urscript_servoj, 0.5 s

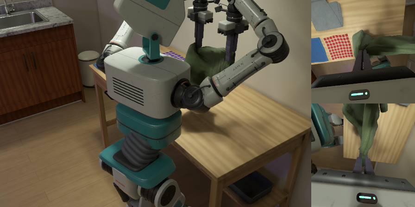R joints 140 39 -100 95 131 -108 -14, 371 -182 1213, 0 0 -100, 96 -27 0, 8. L joints 129 9 -92 69 -55 107 -131, 429 24 1208, 0 0 -100, -27 -96 0, 4. Torso joints 350. Base. Camera -774 -798 1771, 62 58 -53, 67 -74 -2
servoj([2.4404, 0.6733, -1.7398, 1.6621, 2.2921, -1.8804, -0.2486]) # right
rq_move(239) # right
servoj([2.2478, 0.1648, -1.6033, 1.2086, -0.9604, 1.8667, -2.2888]) # left
rq_move(248) # left
set_torso([0.350])
set_base([0.000, 0.000, 0.0000])

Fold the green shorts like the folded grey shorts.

servoj([2.4413, 0.6765, -1.7388, 1.6659, 2.2930, -1.8802, -0.2472]) # right
rq_move(246) # right
servoj([2.2494, 0.1626, -1.6017, 1.2068, -0.9590, 1.8688, -2.2887]) # left
rq_move(255) # left
set_base([0.000, 0.000, -0.1138])
